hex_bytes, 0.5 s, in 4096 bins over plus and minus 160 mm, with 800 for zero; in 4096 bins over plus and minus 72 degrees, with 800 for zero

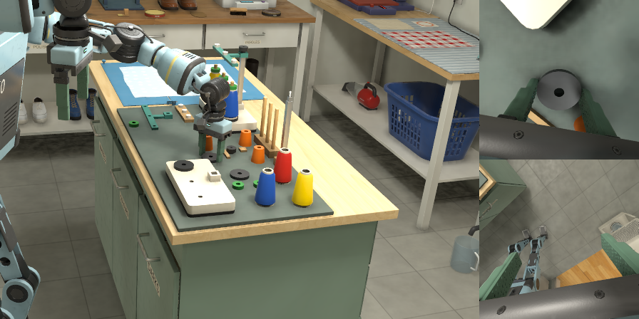R -283 504 1282, 0 100 0, -9 0 -100, 110. L -18 909 1961, 0 100 1, -81 0 58, 56. Base. Camera 936, 3 42 91, 100 -8 0

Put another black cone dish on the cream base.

8008008008008008000007FA80162180080080093F800800800
